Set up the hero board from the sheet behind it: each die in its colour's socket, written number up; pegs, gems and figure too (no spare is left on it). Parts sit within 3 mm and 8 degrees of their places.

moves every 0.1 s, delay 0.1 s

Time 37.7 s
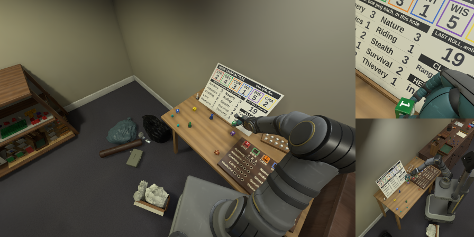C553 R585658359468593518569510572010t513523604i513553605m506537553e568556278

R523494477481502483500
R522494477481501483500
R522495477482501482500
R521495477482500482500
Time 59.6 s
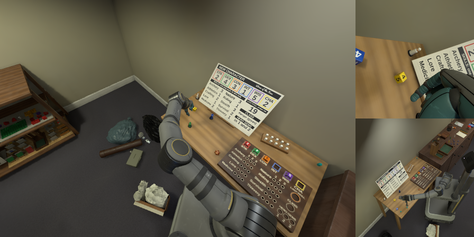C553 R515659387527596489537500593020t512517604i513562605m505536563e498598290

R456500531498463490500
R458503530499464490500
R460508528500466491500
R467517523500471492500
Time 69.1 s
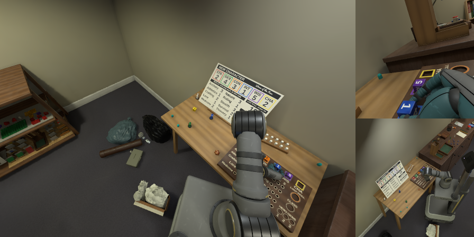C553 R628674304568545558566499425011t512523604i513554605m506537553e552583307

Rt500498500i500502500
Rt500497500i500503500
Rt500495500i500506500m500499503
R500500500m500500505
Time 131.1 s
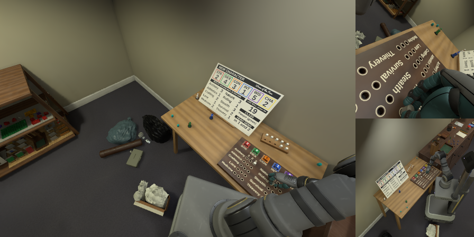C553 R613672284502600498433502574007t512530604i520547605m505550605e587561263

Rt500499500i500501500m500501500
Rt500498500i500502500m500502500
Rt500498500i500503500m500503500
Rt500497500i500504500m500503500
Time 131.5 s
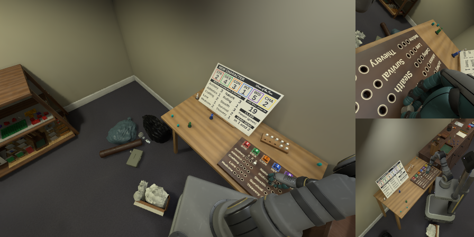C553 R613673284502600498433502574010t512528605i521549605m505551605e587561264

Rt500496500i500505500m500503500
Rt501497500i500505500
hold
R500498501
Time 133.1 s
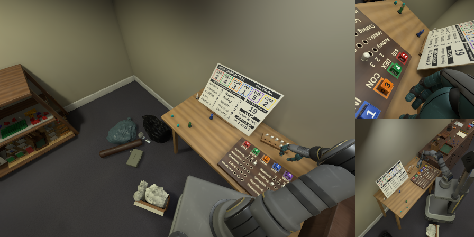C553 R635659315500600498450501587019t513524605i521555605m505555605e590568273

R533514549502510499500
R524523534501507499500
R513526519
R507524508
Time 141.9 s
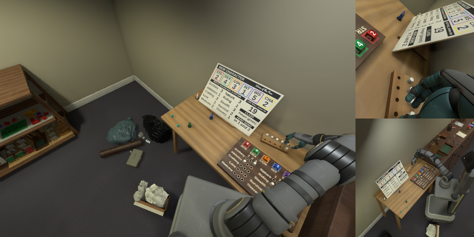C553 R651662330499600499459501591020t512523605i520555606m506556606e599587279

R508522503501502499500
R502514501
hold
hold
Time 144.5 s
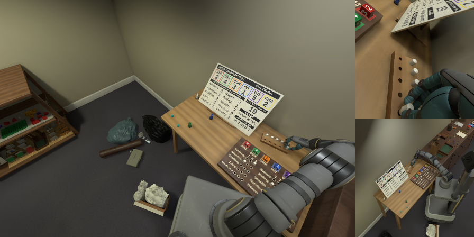C553 R654669331500600500462500592006t512531604i521549605m505550605e600590279

R477468465500494501500
R465479448501491501500
R457489436501489501500e481450472
R452496429501488501500e480455469
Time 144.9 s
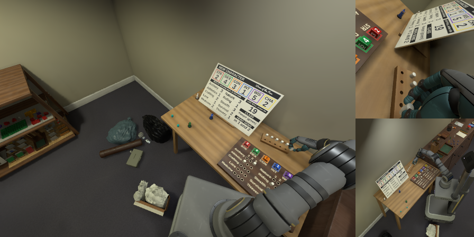C553 R646660319500600501456499590006t512531604i521549605m505550605e595574273

R450499426501487501500e480461469
R449500425501487501500e480467471
R450500426500487502500e481472473
R452502429500487502500
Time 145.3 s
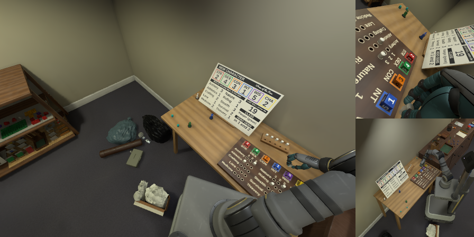C553 R631659296500600502445498583006t512531604i521549605m505550605e588562263

R456504435500488502500
R465513449500490501500
R475522464500493501500
R486526479
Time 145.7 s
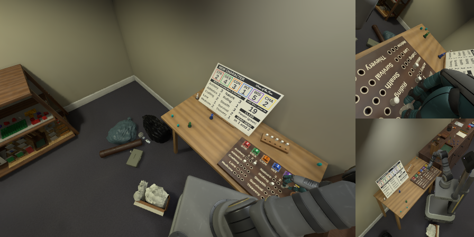C553 R617661276499600503435497576006t512531604i521549605m505550605e585558258

R494524490
R498515497
R500508500
Rt500506499i499496499m501498500
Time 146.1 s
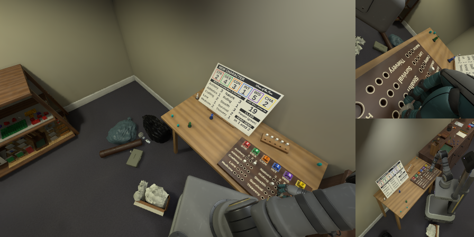C553 R615668272498600503433496574006t512531604i521549605m505550605e588561258

hold
hold
hold
R500500500498500500500
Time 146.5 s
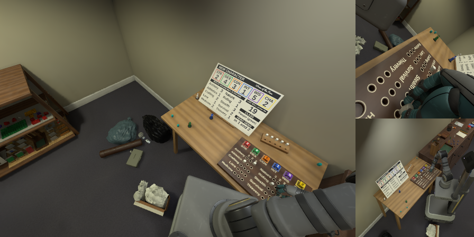C553 R615669272498600503433496574006t512531605i520549605m506550606e589561258

R501501500497500499500
R501502500
R501502500498500499500
R500503500
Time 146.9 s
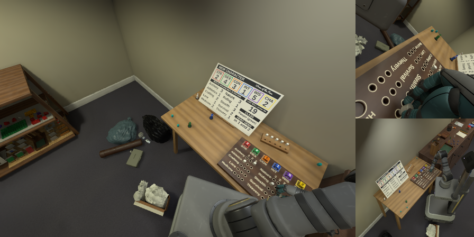C553 R615669272499600500433499574006t512531605i520549606m506550606e588561258

R500503501
R500505501
R500506501
hold
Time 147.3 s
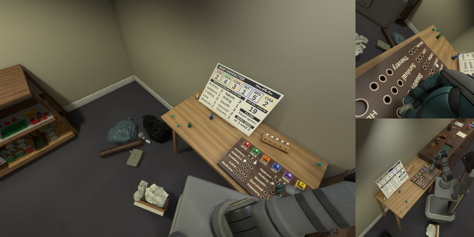C553 R615670272499600500433499574006t512531605i520549606m506550606e589561259

hold
hold
hold
R500503500t501503499i499498499m500498499
R500505500t501500500i500499500m500499500
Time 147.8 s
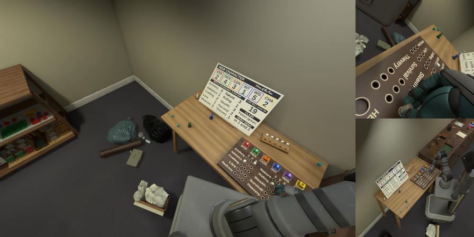C553 R615672272499600500433499574007t512531605i520549605m506550606e589562259

Rt500499500i500501500m500501500
Rt500499500i500502500m500502500
Rt500498500i500503500m500503500
Rt500497500i500503500m500504500
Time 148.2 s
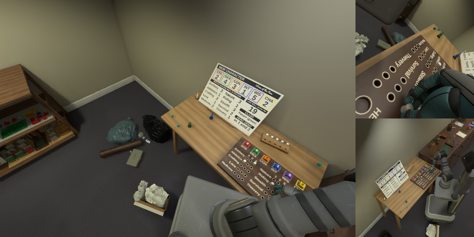C553 R615673272499600500433499574010t512529605i520551606m506552606e590563259

Rt500493500i500506500m500506500
Rt500495500i500503500m500503500
Rt501497499m500501499
R500498501
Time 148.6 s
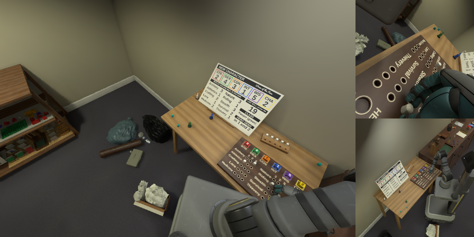C553 R615673272499600500433499574020t512524605i521555606m506556606e590563259

R500490501m500499500
R501480502
R502469506500501500500
R505464514500504500500
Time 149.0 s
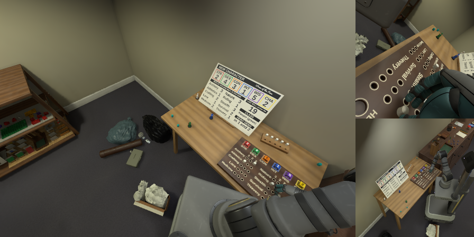C553 R615668272499600500433499574020t513524604i520555606m506555606e587560259

R511469533500509500500
R518479552500513500500
R523489568500517500500e500503514
R525496575500519500500
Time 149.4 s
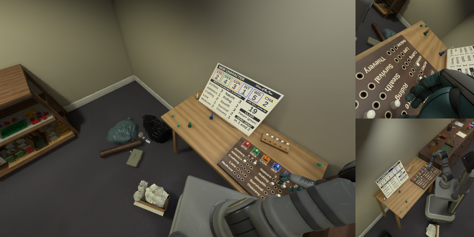C553 R620660286499600499443500582020t513524604i520555606m506555606e583557262

R526499577501520499500
R526500578501521499500
R526500579501521499500
R526500579500521499500
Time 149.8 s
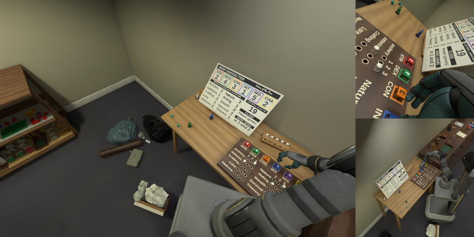C553 R628659311499600500462500593020t513524604i520555606m506555606e585562269

R526500578500520499500
R525501577501520499500
R524503573501519499500
R522507565501517499500e506530527
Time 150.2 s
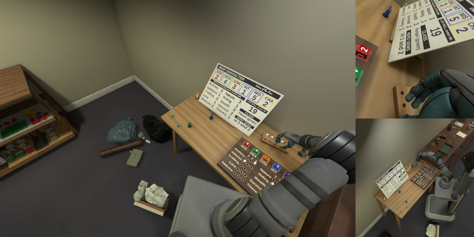C553 R635659332499600499481500598020t513524604i520555606m506555606e586567276

R517515549501513499500
R511523533501509499500
R506526517
R503523507
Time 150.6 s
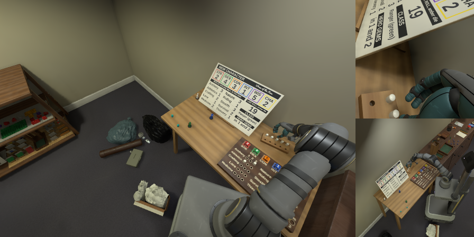C553 R641665348499600500496500600020t513524604i520555606m506555606e589578285

R501514502
hold
hold
hold
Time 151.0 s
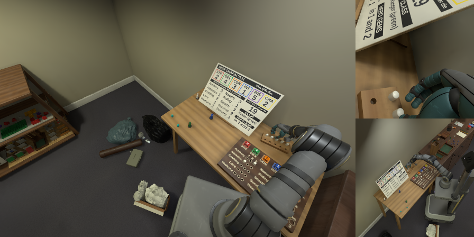C553 R641669349500600500496500600020t513524604i520555606m506555606e590580286

R500506500
R500512500
R500516500
R500515500
R500510500
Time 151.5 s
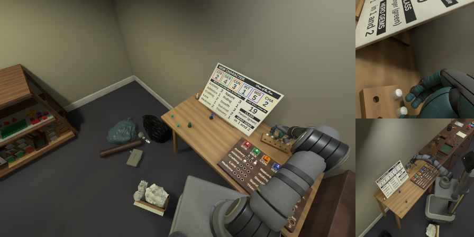C553 R641672349500600500496500600020t513524604i520555606m506555606e591583287

hold
hold
hold
hold
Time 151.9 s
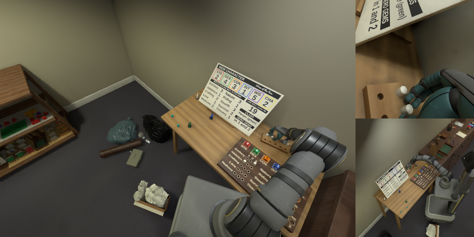C553 R641674349500600500496500600020t513524604i520555606m506555606e591583287

Rt500504500i500494500m500494500
hold
Rt500504500i499493499m499494499
Rt500504500i499493499m499494499
Rt500504500i500494500m500494500
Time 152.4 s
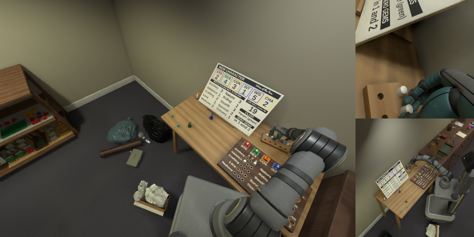C553 R641674349500600500496500600009t513527604i520548605m505549605e591583287

Rt500499500i500501500
Rt500504499i499499499m500500499
Rt500506498m500500498
R500496499t500506498
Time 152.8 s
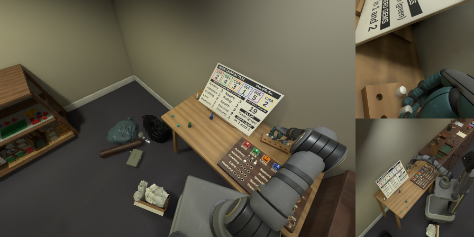C553 R641674349500600500496500600008t513527605i520547605m506547606e591583287

R500489500i500497499m500497499
R499479499t500504499i500496499
R498469498500499500500
R489463491500494500500
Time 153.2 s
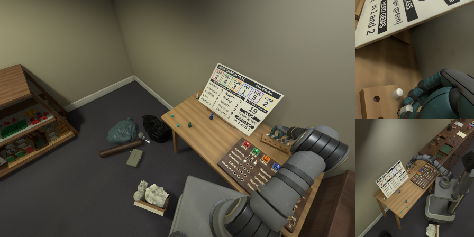C553 R641669349500600500496500600007t513528604i520547605m506547605e590580286

R475465480500486500500
R459474466501477500500e487462476
R446485454501470501500t501506499e487463472
R437494447501465501500e487466471
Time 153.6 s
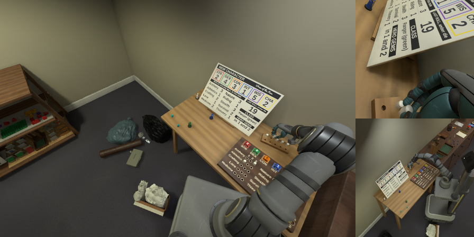C553 R630660340500600501476499597007t513528604i520547605m506547605e585569280

R432498444501462502500t501507498
R431499443501461502500
R431500442501461502500
R433501443501462502500
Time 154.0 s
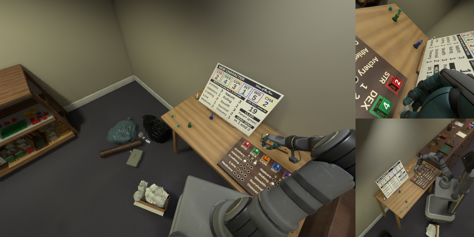C553 R609659322499600503439497579006t513528604i520547605m506547605e580559272

R436502446501464502500
R445508454500469502500
R458518465500477502500
R474525478500485502500
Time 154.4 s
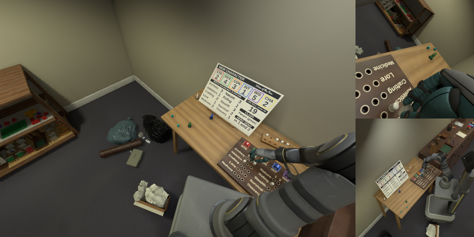C553 R590661306497600503415496553006t513528604i521547605m506547605e575554268

R487526489
R495520496
R498512499499499500500
R500505500
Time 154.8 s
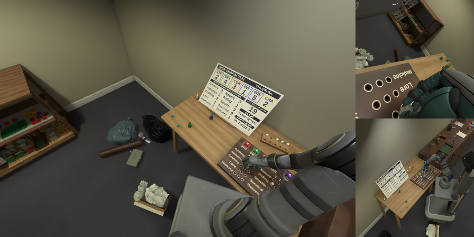C553 R587668303495600503412494547006t513528604i521547605m506547605e578557270

hold
hold
R499500501498500498500
R499500502497500496500
R499501502496500495500t502506499m499496498
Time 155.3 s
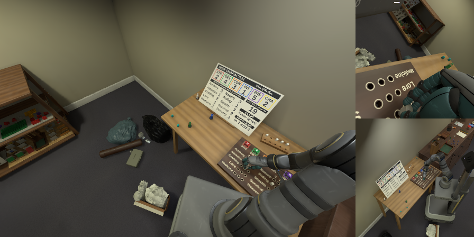C553 R586669303496600501412496547006t513528604i521547605m506547605e577557271

R499502501
R500503500
R500504500500500500500
R500505500i499496499m500498499
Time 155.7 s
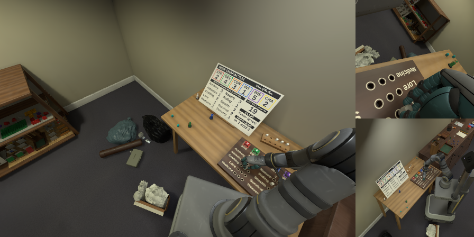C553 R586670304500600498412501547006t514528605i521547605m505546605e576557271

R500506501
hold
hold
hold
